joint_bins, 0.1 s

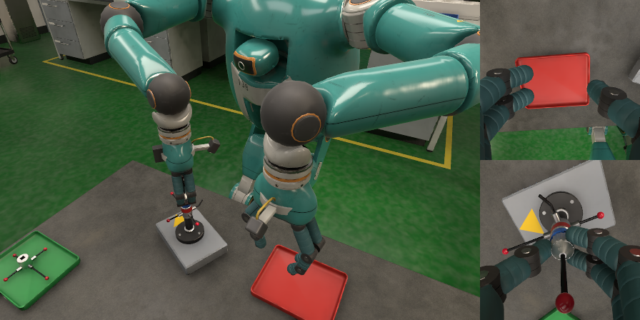R joints 104 23 -84 74 -89 79 -161, 500 56 153, 0 0 -100, 58 81 1, 10, tips 0 -15 145, 12 13 147, -12 13 147. L joints 87 71 -66 87 -89 88 -54, 546 318 216, 1 0 -100, 0 -100 0, 47, tips 0 33 146, 12 -31 147, -12 -31 147. Torso joints 442. Base. Camera 826 458 613, -64 -49 -59, -61 80 -1

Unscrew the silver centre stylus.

128 128 128 128 128 128 169 30 128 127 128 128 130 128 128 129 128 128 128 128 128 128 128 128 97 128 128 128 128 128 128 128 128 128 128 128 128 128
